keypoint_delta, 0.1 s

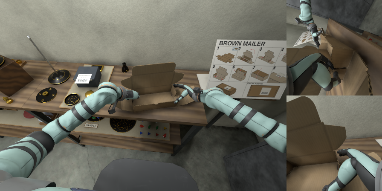R 159 529 399, -83 55 1, 12 17 98, 81, tips 14 -26 93, 20 107 94, 3 112 99. L -60 545 392, -7 85 52, -99 0 -13, 0, tips 15 -31 90, 16 -42 91, 6 -38 52. Base. Head 6 50. Camera 579, -1 80 59, 100 1 0

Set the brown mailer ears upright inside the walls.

R496504506506501490495498492t494506502i500500500m500500500 L500504502500501498500501498t501488495i503513489m500500500 B500500500
